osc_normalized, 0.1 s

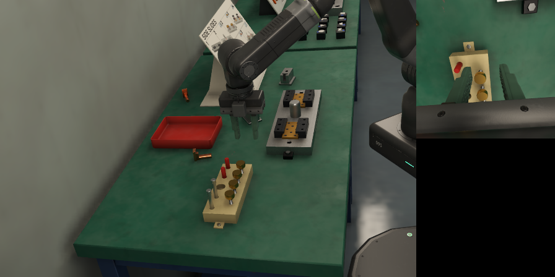R 560 -127 127, -1 -1 -100, -79 61 0, 39. Base. Camera 1015 976 830, -26 -82 -51, -91 38 -15

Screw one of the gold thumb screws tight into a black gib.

[0.065, 0.042, -0.044, 0.000, 0.000, 0.000, 0.30, 0.000, 0.000, 0.000]
